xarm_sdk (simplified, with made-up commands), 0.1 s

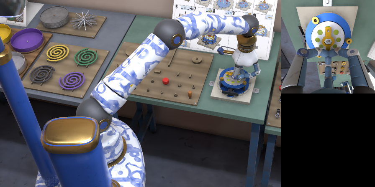R 418 -495 57, 3 1 -100, 69 -73 1, 0, tips 0 -7 132, 7 4 132, -8 5 132. Base. Camera -878 -301 1317, 69 11 -71, 5 -99 -10
arm.set_servo_cartesian([417.8, -495.3, 56.9, 179.3, -1.4, 43.4])
arm.set_gripper_position(1)
arm.move_thumb(0.0, -7.3, 131.9)
arm.move_index(6.5, 4.2, 131.8)
arm.move_middle(-7.7, 4.8, 131.9)
base.move(0.0, 0.0, 0.0)

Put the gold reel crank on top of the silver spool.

arm.set_servo_cartesian([418.4, -495.2, 56.4, 179.3, -1.2, 43.5])
arm.set_gripper_position(3)
arm.move_thumb(0.0, 1.8, 125.1)
arm.move_index(-5.6, -3.6, 121.1)
arm.move_middle(5.1, -1.4, 121.9)
base.move(0.1, -0.1, 0.0)
